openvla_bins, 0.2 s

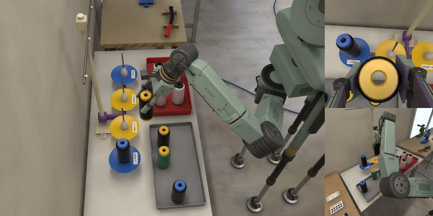R -63 -21 1169, -52 55 65, -13 -81 57, 50. Camera 1249, 2 -58 -81

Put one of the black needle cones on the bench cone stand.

96 112 129 127 131 133 86
